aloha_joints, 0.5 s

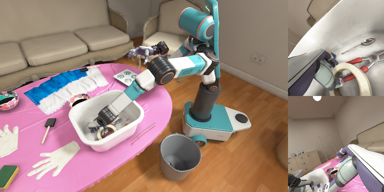R joints 56 11 -41 138 3 -70 85, 559 101 761, 35 86 -37, 91 -21 36, 93, tips 15 -10 122, 21 103 119, 4 105 123, -13 105 119, -28 101 98. L joints -43 139 1 61 29 33 92, 707 489 488, -5 4 -100, -92 40 6, 42, tips 15 -19 122, 21 -76 123, 4 -76 123, -13 -76 120, -27 -76 107. Torso joints 27. Camera 417 1009 1237, 7 -75 -65, -99 -12 3
[-0.745, 2.420, 0.017, 1.065, 0.507, 0.568, 1.606, 0.45, 0.015, -0.019, 0.122, 0.021, -0.076, 0.123, 0.004, -0.076, 0.123, -0.013, -0.076, 0.120, -0.027, -0.076, 0.107, 0.978, 0.186, -0.714, 2.417, 0.044, -1.217, 1.477, 1.00, 0.015, -0.010, 0.122, 0.021, 0.103, 0.119, 0.004, 0.105, 0.123, -0.013, 0.105, 0.119, -0.028, 0.101, 0.098, 0.027]

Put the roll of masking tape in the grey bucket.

[-0.739, 2.421, 0.017, 1.075, 0.508, 0.561, 1.606, 0.45, 0.015, -0.019, 0.122, 0.021, -0.076, 0.123, 0.004, -0.077, 0.123, -0.013, -0.076, 0.120, -0.027, -0.076, 0.107, 0.978, 0.185, -0.714, 2.416, 0.044, -1.216, 1.476, 1.00, 0.015, -0.010, 0.122, 0.021, 0.103, 0.119, 0.004, 0.105, 0.123, -0.013, 0.105, 0.119, -0.028, 0.101, 0.098, 0.027]
